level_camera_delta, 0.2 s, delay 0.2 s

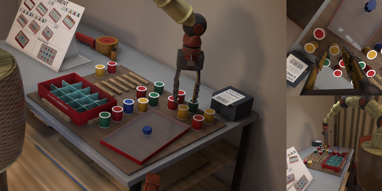R 208 816 1478, 0 100 0, -100 0 5, 53. Base. Camera 913, 3 49 87, 100 -7 0

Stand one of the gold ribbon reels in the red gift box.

R501526500500500500477 B500500500
